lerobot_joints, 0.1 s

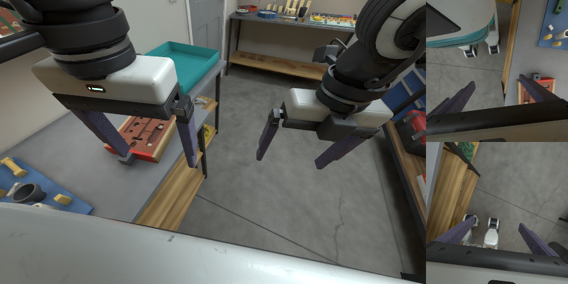R joints 104 41 -84 122 -73 97 -98, 348 -138 165, 0 0 -100, 0 -100 0, 128. L joints 118 43 -80 130 -55 98 -89, 272 142 230, 0 0 -100, 0 100 0, 128. Torso joints 297. Base. Head 10 53. Camera 146 12 458, 60 10 -80, 17 -99 0
{"right_j1.pos": 104.2, "right_j2.pos": 41.3, "right_j3.pos": -84.4, "right_j4.pos": 122.1, "right_j5.pos": -72.9, "right_j6.pos": 96.7, "right_j7.pos": -97.7, "right_grip.pos": 100, "left_j1.pos": 118.3, "left_j2.pos": 43.2, "left_j3.pos": -80.5, "left_j4.pos": 130.1, "left_j5.pos": -55.2, "left_j6.pos": 97.6, "left_j7.pos": -88.8, "left_grip.pos": 100, "t1.pos": 297.2, "forward.pos": 0.0, "left.pos": 0.0, "turn_left.pos": 0.0, "pan.pos": 9.6, "tilt.pos": 52.5}

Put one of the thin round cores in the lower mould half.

{"right_j1.pos": 104.3, "right_j2.pos": 41.3, "right_j3.pos": -84.3, "right_j4.pos": 122.4, "right_j5.pos": -72.8, "right_j6.pos": 96.7, "right_j7.pos": -97.3, "right_grip.pos": 100, "left_j1.pos": 118.4, "left_j2.pos": 43.3, "left_j3.pos": -80.3, "left_j4.pos": 130.4, "left_j5.pos": -55.1, "left_j6.pos": 97.5, "left_j7.pos": -88.6, "left_grip.pos": 100, "t1.pos": 297.2, "forward.pos": 5.2, "left.pos": 0.0, "turn_left.pos": 0.3, "pan.pos": 9.6, "tilt.pos": 52.5}
